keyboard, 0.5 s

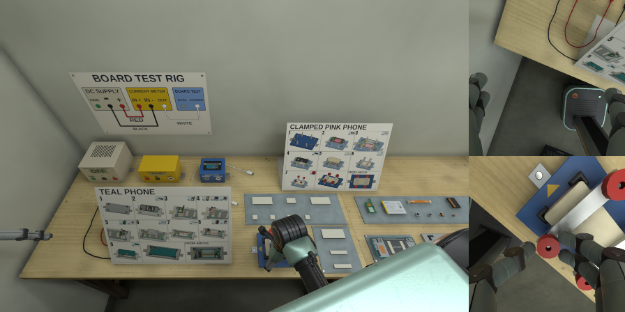R 137 776 218, 0 100 0, 66 0 75, 25, tips 0 -22 145, 12 20 146, -12 21 147. L -524 524 173, -6 98 17, 94 0 34, 126, tips 0 75 145, 12 -74 147, -12 -74 147. Base. Head -20 49. Camera 833, 0 76 65, 100 0 0

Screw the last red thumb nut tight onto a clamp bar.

R> d2 q61
